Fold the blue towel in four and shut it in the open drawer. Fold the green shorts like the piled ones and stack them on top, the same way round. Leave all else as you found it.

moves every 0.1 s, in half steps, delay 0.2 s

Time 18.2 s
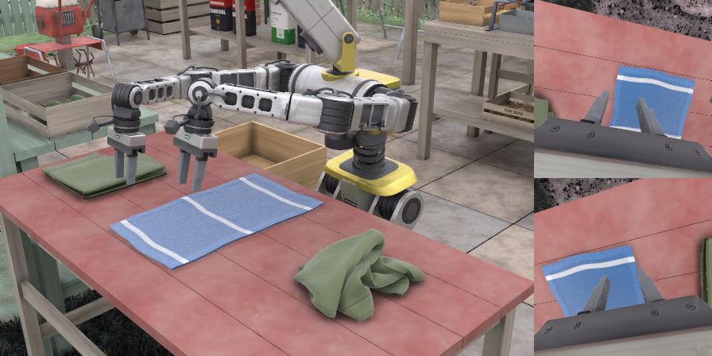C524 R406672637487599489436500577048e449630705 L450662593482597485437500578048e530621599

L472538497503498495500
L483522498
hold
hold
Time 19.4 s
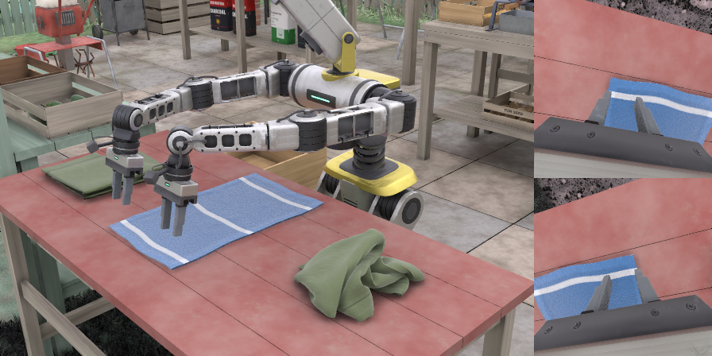C524 R401690632481597484436500577041e450640702 L440690587481597484435500576041e521635608

R497510497 L497512497
hold
R500500500
hold
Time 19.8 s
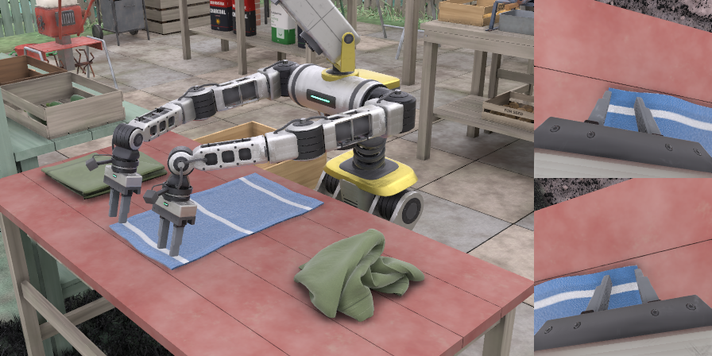C524 R399697631478596482436500577041e451643701 L438697586479596482436500576041e520638608

R500504500 L500502500
R500506500 L500506500
R500508500 L500508500
R500508500 L500508500
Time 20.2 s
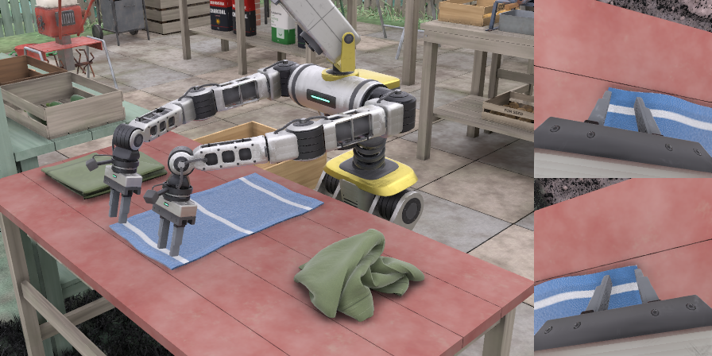C524 R399697631478596482436500577041e451643701 L438697586479596482435500576041e520639608

R500510500 L500508500
R500508500 L502510499
R500508500 L502510499
R500508500 L500508500
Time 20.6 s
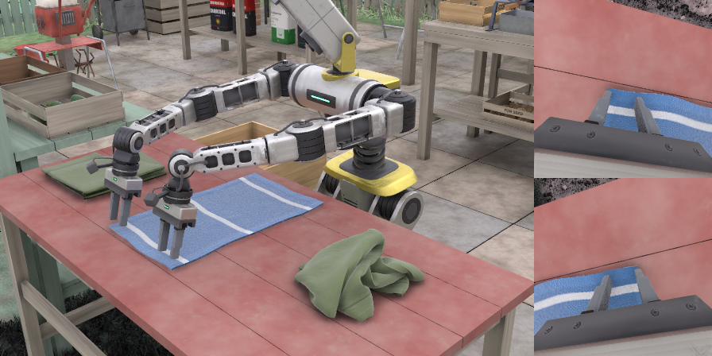C524 R399699631478596482436500577041e452644700 L438699586479596482435500576041e520640608

R500508500 L499508498
R500508500 L500508500
R500508500502500499500 L500508500
R500508500 L500508500
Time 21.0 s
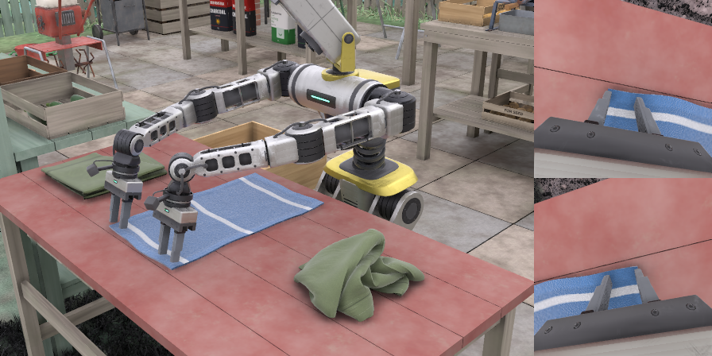C524 R399701631478596482436500577041e452645700 L438701585479596482435500576041e520641609

R502508499 L500508500
R500510500 L498508501
R500510500500500500497 L500510500
R500510500500500500509 L500510500
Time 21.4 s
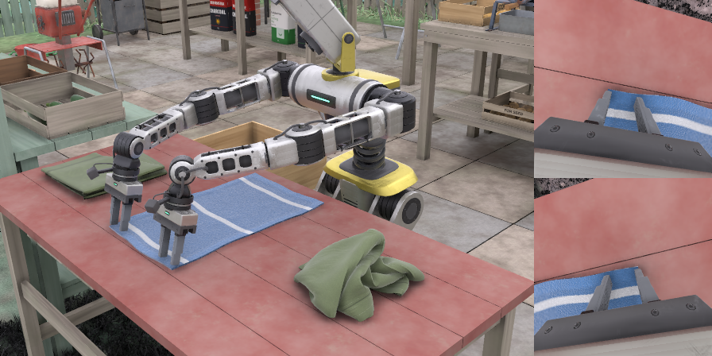C524 R399703631479596483436500577041e453646699 L438703585479596482435500576041e520642609

R500500500 L500500500500500500497
L500498500500500500509
hold
hold
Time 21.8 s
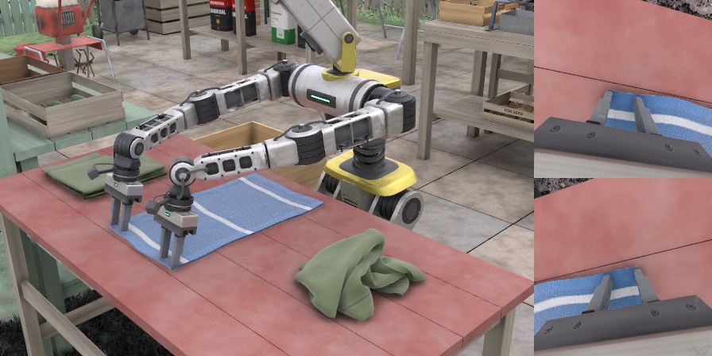C524 R399703630479596483436500577040e453646699 L438703585479596482435500576040e520642609

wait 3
R500504500 L500502500
L500504500
R500506500 L500506500
hold
L500506500
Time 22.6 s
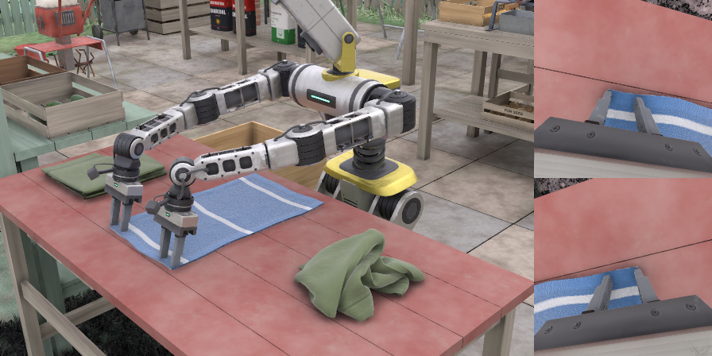C524 R399703630479596482436500577040e453646699 L438703585478596482435500576040e520642609

R500508500
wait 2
L500508500
R500508500500500500496 L500508500500500497496
hold
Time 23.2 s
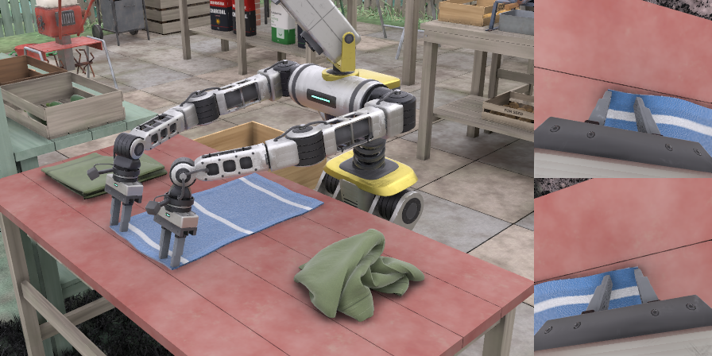C524 R399703630479596482436500577040e453646699 L438704585478596482435500576040e520642609

R500510500502500499494 L500506500500500500494
R502510499 L498508501
R503508497 L498508501
R503508497500500500497 L497508503500500497497
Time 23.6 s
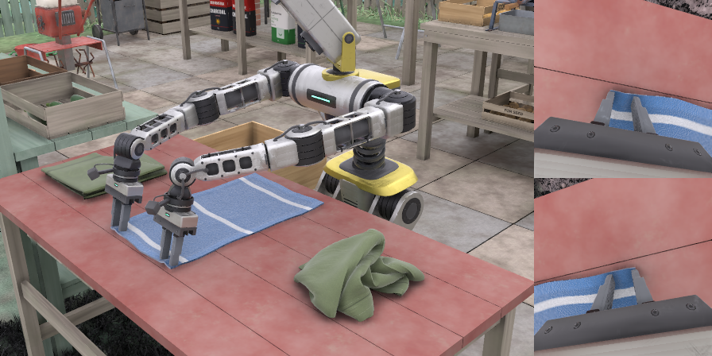C524 R400703630479596483436500577030e453646698 L438704586478596482435499576030e520643609

R505508496500500500490 L497508505500500497490
R503508497500500497495 L498506504500500500495
R503508497 L498506501
R503508495500500500497 L497508503500500500497
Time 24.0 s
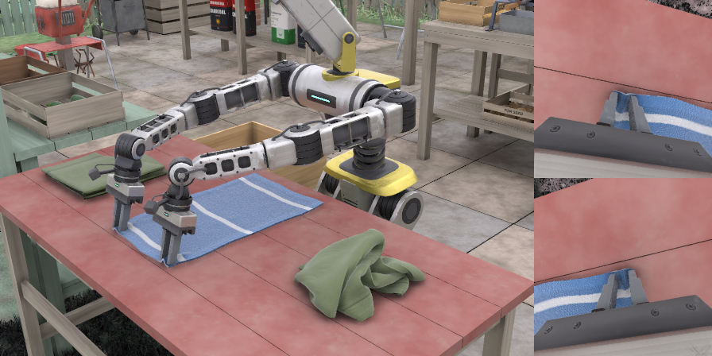C524 R400703630479596482436500577020e453646698 L437704587479596482435500576022e519643610

R503508495500500500490 L497508503500500500490
R506508495 L495508504502500499490
R505508496
R503508495502498499497 L497508505
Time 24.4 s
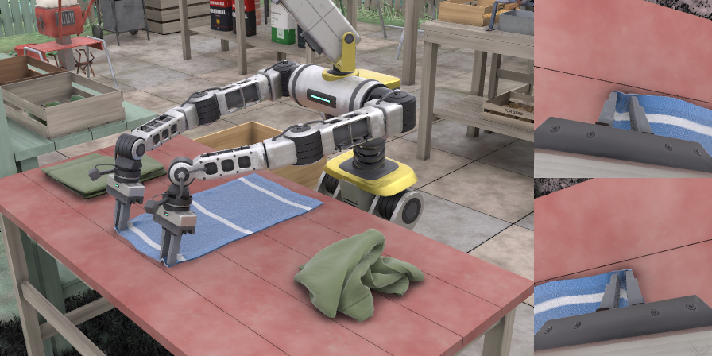C524 R401703629478596482436500577012e453646698 L437704587479596482435500576022e519643611

R503508495502500499496 L497508503500500500495
R503508495500500500500
R503508497 L498508501
R503508497499500498497 L497508503500500500497
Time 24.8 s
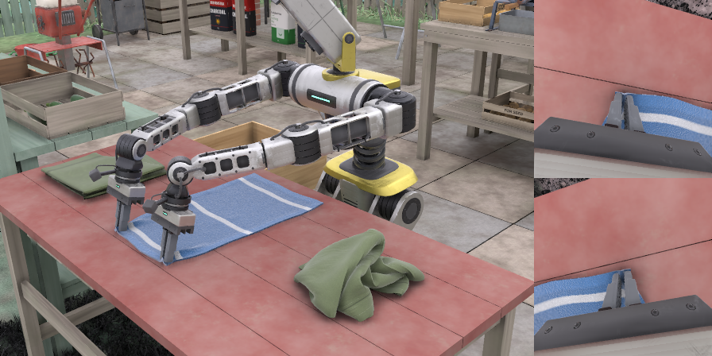C524 R401703628478596483436500577008e454646697 L436704588479596482435500576006e518643612

R503508495 L495508504
L495508504
R503508495
L497508505
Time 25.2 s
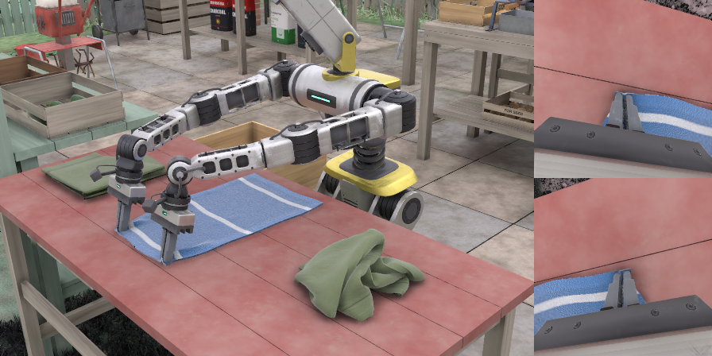C524 R402703628479596482436500577004e454646697 L436704588478596482435500576004e517643613

R503508497502500499490 L498510504
hold
hold
hold
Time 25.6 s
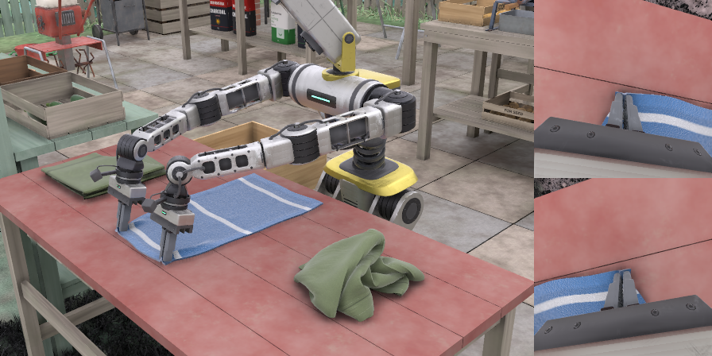C524 R402703628479596483436500577004e454646696 L436704588478596482435500576004e517643613

R507498502 L503498507502502499500
R515488509 L510488512
R517478515500498500500 L516478513
R518472516 L518472516
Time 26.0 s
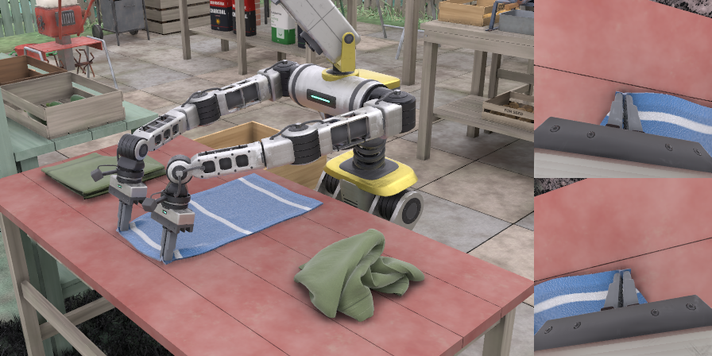C524 R403702628479596483436500577004e452646700 L437703590479596482436500577004e519642610

R518470516 L519470518502500499500
R519470518499500498500 L519468518
R521468519 L521468519502502499500
R522468521 L521466519
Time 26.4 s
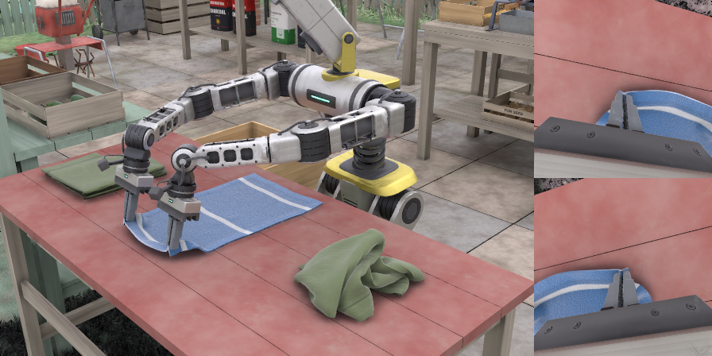C524 R408696632479596482436500577004e447644709 L441696593479596483436500577004e524637603

R522468521 L522466518
R522468521 L522466521
R523466522 L523466522
R525466521 L523466522e517472486
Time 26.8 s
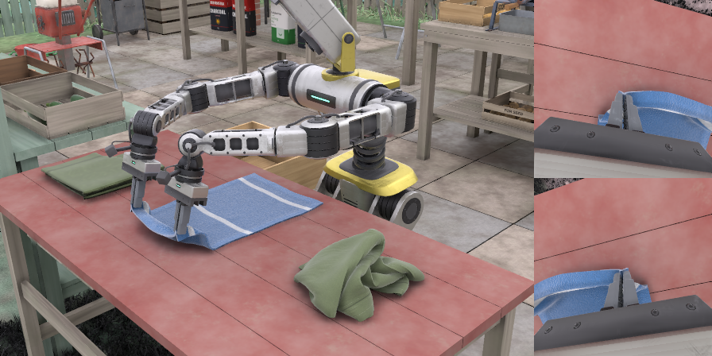C524 R412688637479596482436500577004e444641716 L446688598479596483436500577004e529633598

R525466521 L525466521
R523466522 L524466520
R522468521e493482523 L524468520
R522468521e495480519 L523470522
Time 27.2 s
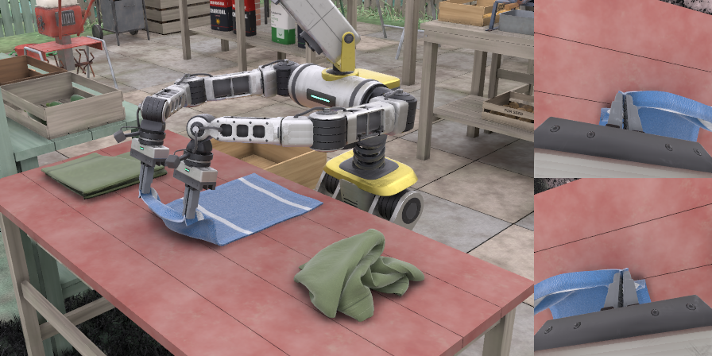C524 R418681642479596482436500577004e442639722 L451680602479596483436500577004e533627595

R522470521502498499500 L522470521
R521472519 L521470519
R521474519 L519472518
R519474518 L519474518
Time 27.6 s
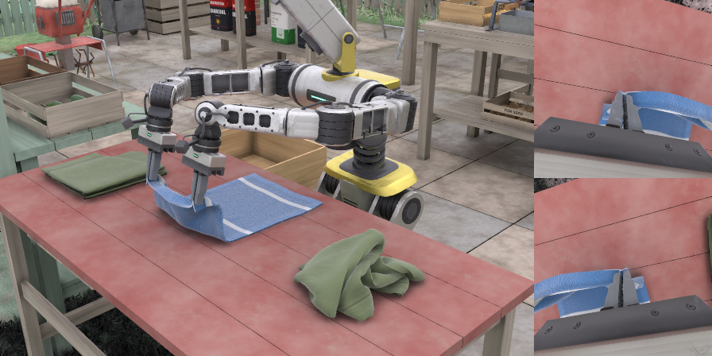C524 R423674646479596482435500576004e442635726 L456674607479596483437500577004e536624593

R517476515 L517478517
R516480513 L515480516
R508490509 L509488508
hold
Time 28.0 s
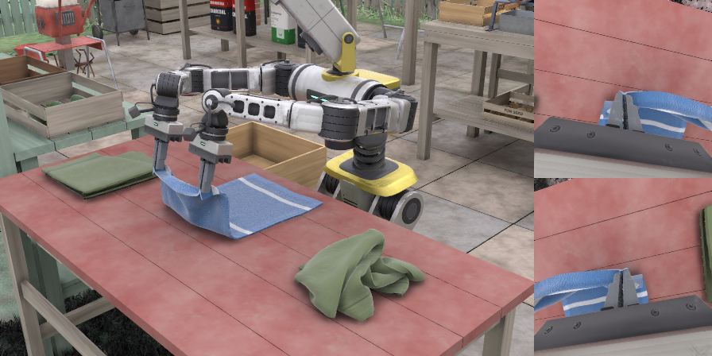C524 R427669650479596482435500576004e441633729 L460668611479596483437500577004e538621592

R500500500
hold
hold
hold
hold
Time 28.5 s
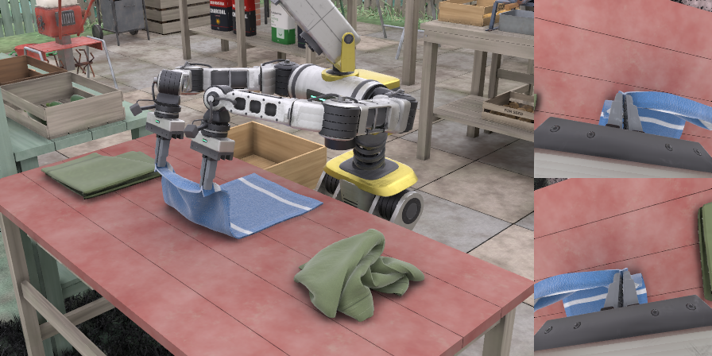C524 R427668650479596482435500576004e441633730 L460668611479596483436500577004e538621592

hold
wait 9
B494500500
B482500500
B467500500
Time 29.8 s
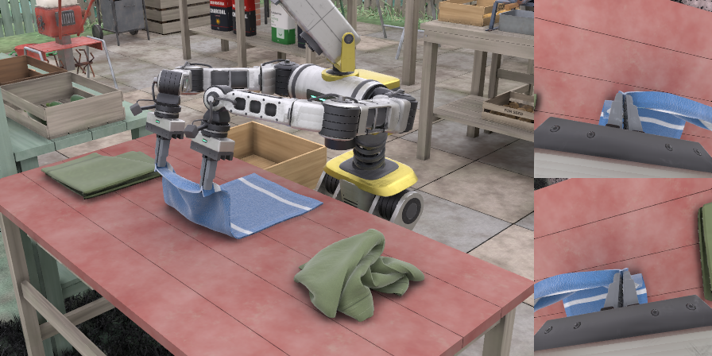C524 R427668650479596482435500576004e442633730 L460668611479596483436500577004e538621593

B455500500
B447500501
B442500501
R500500500 B442500501
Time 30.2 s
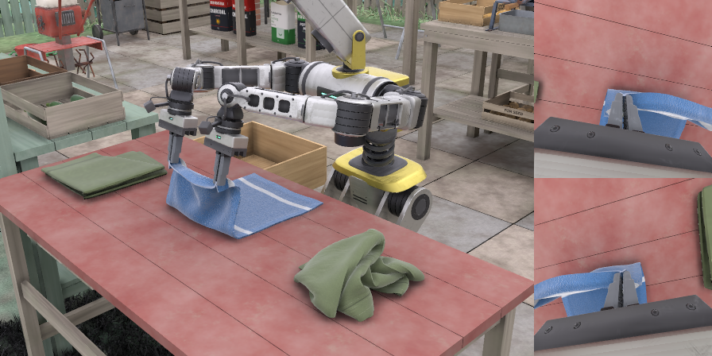C524 R440668660479596482435500576004e456633741 L473668620479596483436500577004e553621604

B446500500
B455500500
B466500500
B480500500
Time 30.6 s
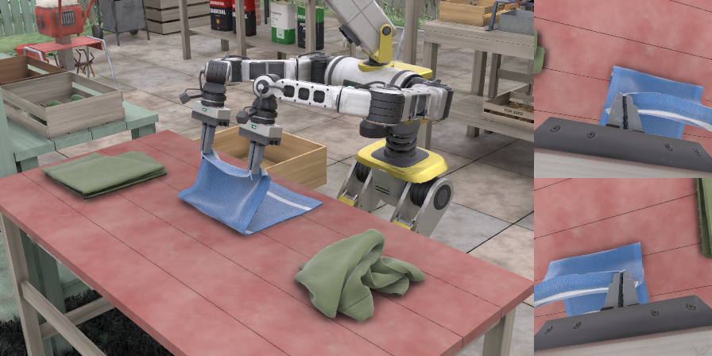C524 R460668674479596482435500576004e475633755 L493668635479596483436500577004e572621618

hold
hold
hold
L501500502
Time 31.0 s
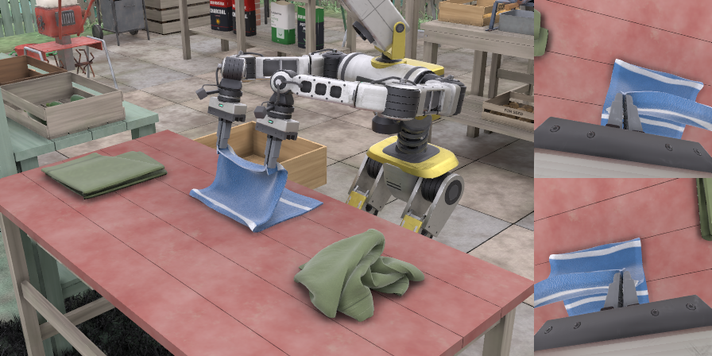C524 R465668679479596482435500576004e479633759 L499668640479596483436500577004e576621621

hold
hold
hold
R506508508498500501500 L506508508498500501500
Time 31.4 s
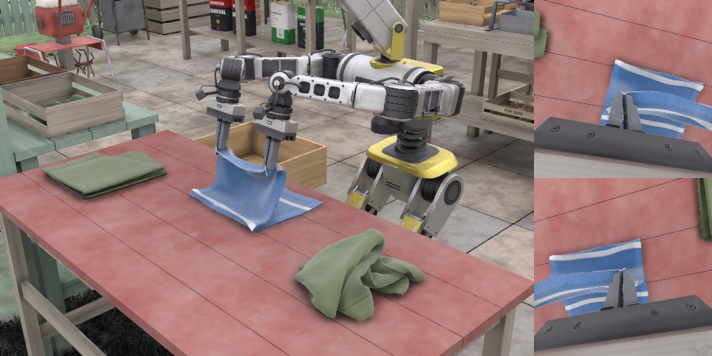C524 R465668679479596482435500576004e479633758 L499668639479596483436500577004e576621621

R511516514495500504500 L511516514497500505500
R515520519495500507500 L514520517495500507500
R516522520495500507500 L515522519495500507500
R516524520495500507500 L518524519495500507500
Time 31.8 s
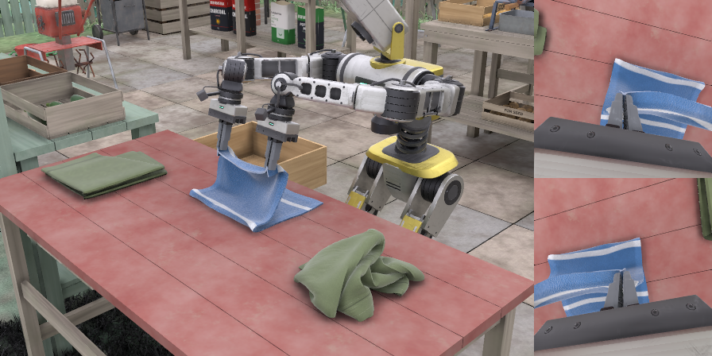C524 R467670681477595480435500576004e479635763 L500670641477595481436500577004e578622620

R519526521494502505500 L519526521495500507500
R522526521494502505500 L519528521493500508500
R522528524495500507500 L520528522493500508500
R522528524493500508500 L522528521493500508500
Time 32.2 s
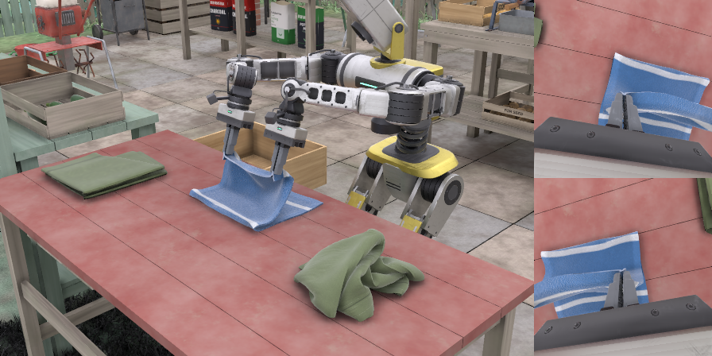C524 R471676685472593476436500577004e479638770 L504676646472593477436500577004e580624618

R520528522493500508500 L522530521493500508500
R522530521493500508500 L522528521493500508500
R523530522493500508500 L523528522492500506500e497506500
R523528522493500508500 L522530521494500505500e496506501
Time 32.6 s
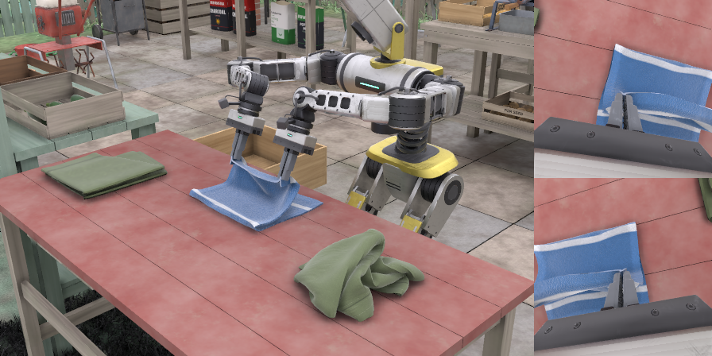C524 R476682690466590472436500576004e479642776 L509682650466590472436500577004e580626617

R524528520494500505500 L522528521495500507500e497510500
R522528518494502505500 L522528518495500507500e497512500
R521528516495500507500 L521526516495500507500e492510506
R519526518495500507500 L521524516495500507500
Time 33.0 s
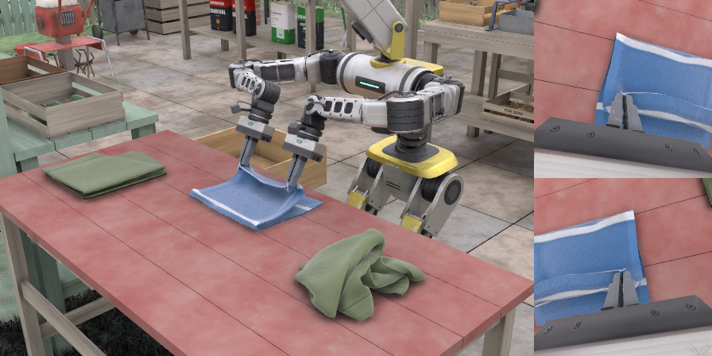C524 R481689695462587468436500577004e480645782 L514689655462587468436500577004e580628617

R518524516495500507500 L520522515495500507500
R518520513497500505500e503506510 L518522513494500505500
R517520512495500504500e505504506 L514520511495500504500
L509510508
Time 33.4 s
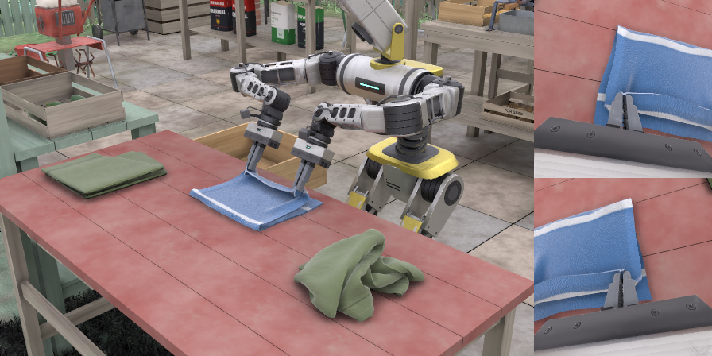C524 R485694698457583464436500577004e481648784 L519694658457583465436500577004e578631618

R503504503
hold
hold
hold
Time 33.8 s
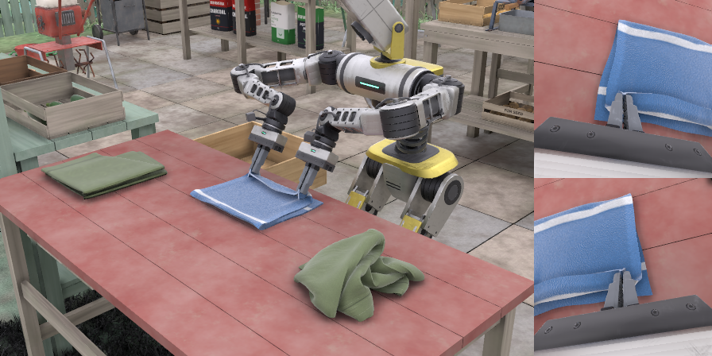C524 R487696699456582463436500577004e482649786 L520696660456582463436500577004e577632619

hold
R499500498
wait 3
R491490492498500501500 L491490492497500503500
R482480484498500504500 L482480484497500505500
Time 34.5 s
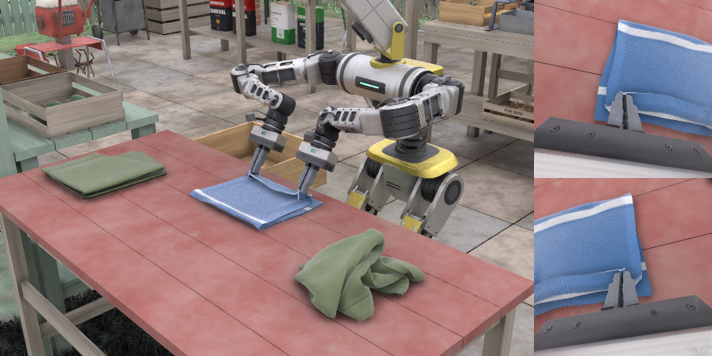C524 R487696699456582463436500577004e482649785 L520696660456582463436500577004e577631619

R476474480497500505500 L476474480497500505500
R475470479497500505500 L474472477495500504500
R474470477495500504500 L474470477495500504500
R473468476494500505500 L473470476497500505500
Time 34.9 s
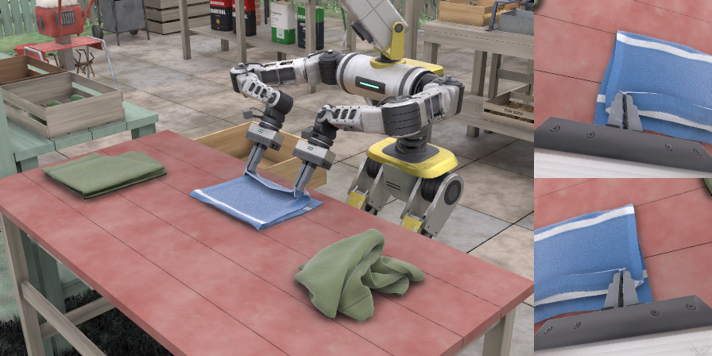C524 R483692696454580462436500577004e481647783 L516691656454580461436500577004e578629618

R471466474495500507500 L470468475495500507500
R470464473495500507500 L469464474495500507500
R469464474494500505500 L469462474495500507500
R469462474494500505500 L470462473495500507500e506480501
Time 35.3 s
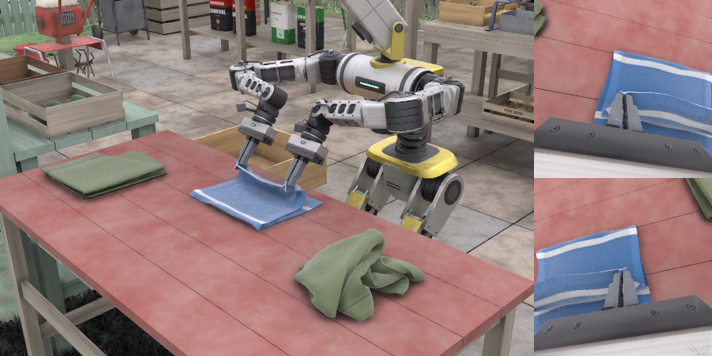C524 R477684690451577459436499577004e480645781 L510685651451577459436500577004e580626618

R467462472495500507500 L467462472493500508500e504478502
R467462472495500507500 L467462472495500507500
R467460472493500508500 L467460472495500507500
R469460471493500508500e498484481 L467460472495500507500
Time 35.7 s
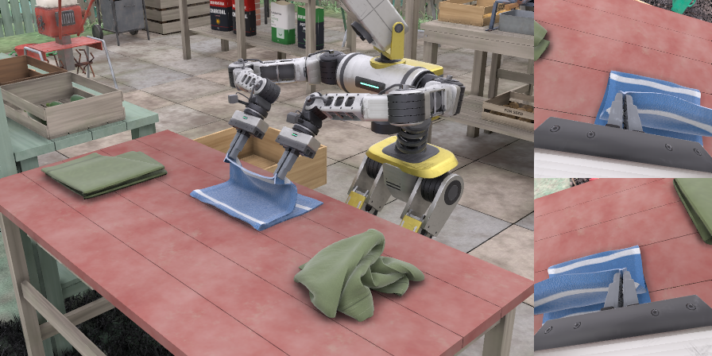C524 R470676684447573456436500577004e479642777 L503676645447572456436500577004e580622618

R467458472495500507500e498482481 L467460472493500508500
R467460472494500505500e497482484 L469460474493500508500
R469460474494500505500 L469460474495500507500
R471460474495500507500 L469460474495500507500
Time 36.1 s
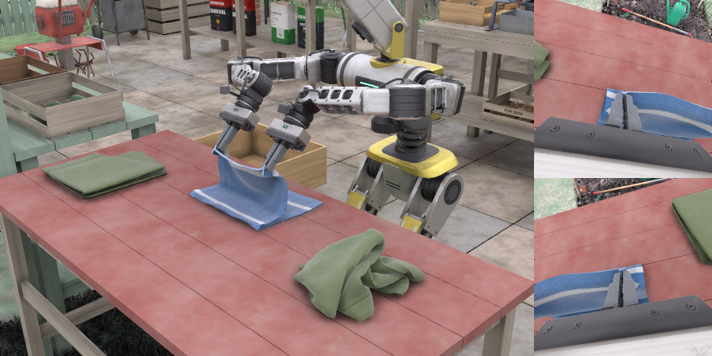C524 R462667678444568453436499577004e479639774 L496667639444568453436500576004e581619619

R471460474495500507500 L471460474494500505500e497482505
R470462475494500505500 L473462476494500505500e497484505
R473464476494500505500 L474464477495502507500e495488507
R474468477495500507500 L474466480497502505500
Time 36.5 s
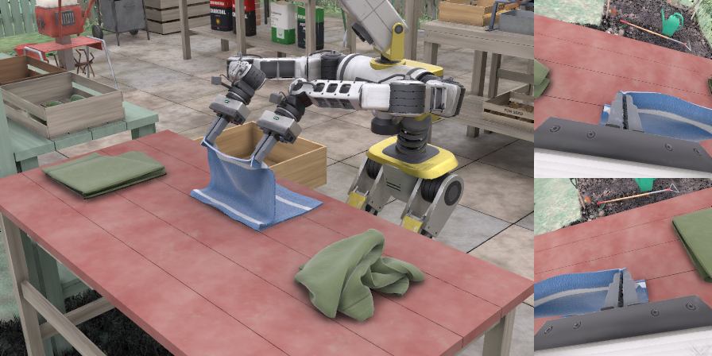C524 R456658673441564451436499577004e479635770 L489658633441563450435500576004e580617620

R475466479495500507500 L475466479497500505500
R476468480495500504500 L476468480497500505500
R479472484495500504500 L479470481497500505500
R483474485495500504500 L482474484495500504500
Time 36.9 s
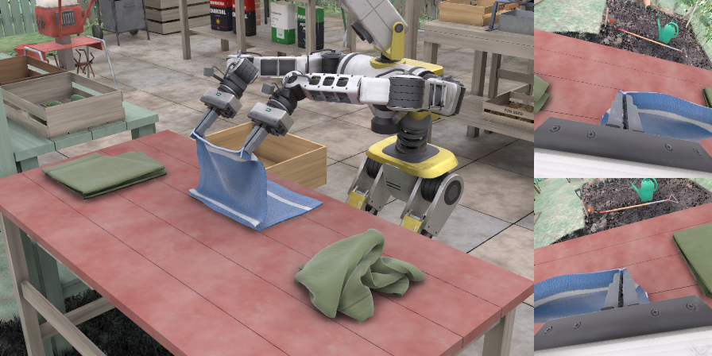C524 R450651668438560449436499577004e479633766 L483651628438559449436500577004e579615621

R490484490 L489484493497500503500
hold
R500500500 L500500500
hold
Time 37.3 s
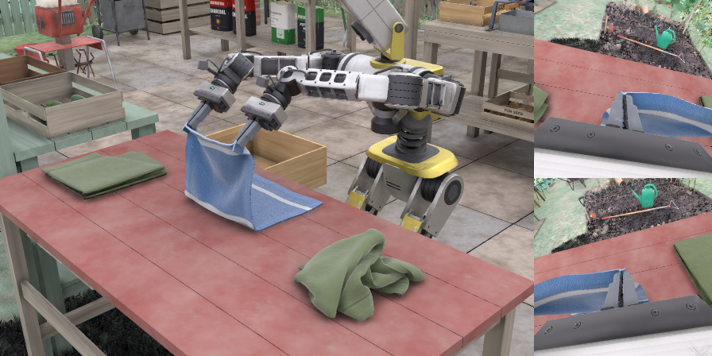C524 R447647665437557448436500577004e479633764 L480647626437557447436500577004e579614622

hold
hold
R507508505498500501500 L507508505
R513516510498500504500 L513514510498500501500
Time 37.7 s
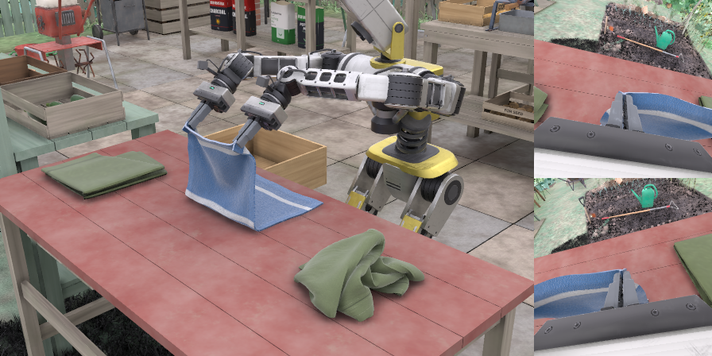C524 R447647665437557447436500577004e479633764 L480647626437557447436500577004e579614622

R514518514498500504500 L516518513497500503500
R514520514497500503500 L516520513497500505500
R517522515497500503500 L517522515e506502495
R518522516497500503500 L518522516497500503500
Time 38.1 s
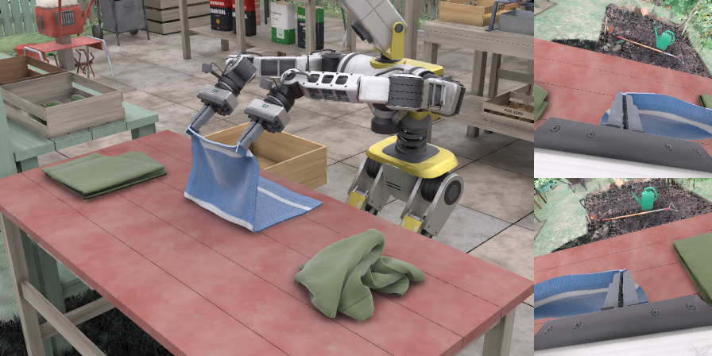C524 R449650668436555447436499577004e479635768 L483650628436555446436500577004e580616620

R518522516495500504500 L518522516495500504500
R518524516495500504500 L520526515497500505500
R521526516497500505500 L521526516497500505500
R521526519497500505500 L521526519495500504500
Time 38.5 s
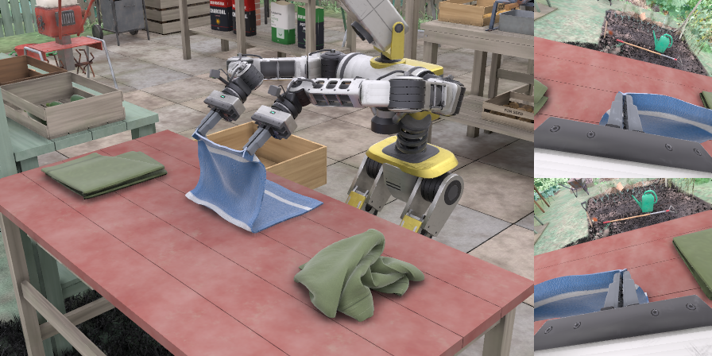C524 R453655671434551445436500577004e479639772 L487655631434551445436500577004e581617619

R521528519495500504500 L521526519495500504500
R521528519495500504500 L521526519497500505500
R522528518497500505500 L522528518497500505500e497508500
R521528519497500505500 L522530518497500505500
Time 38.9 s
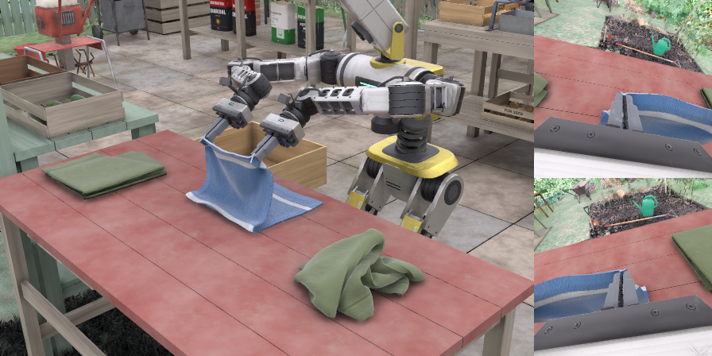C524 R458661675433547443436500577004e479643777 L491660635432547443436500577004e580620618

R521528519495500504500 L522528518497500505500
R524530520495500504500e504510517 L522528518495500504500
R524530520497500505500e504512515 L524528520495500504500
R524528520497500505500 L522530521
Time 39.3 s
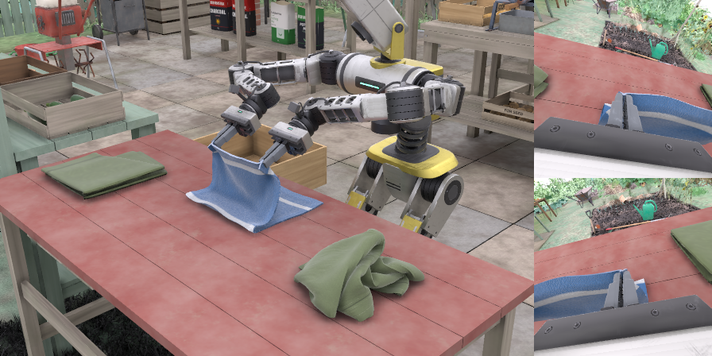C524 R463667679431543442436500576004e480646781 L496667639430543442436500577004e579623619

R522530521 L522530521498500504500
R521530519497500503500 L524530520
R522530518497500503500 L522530518497500503500e485516510
R524530520497502503500 L522530518497500503500e485514510
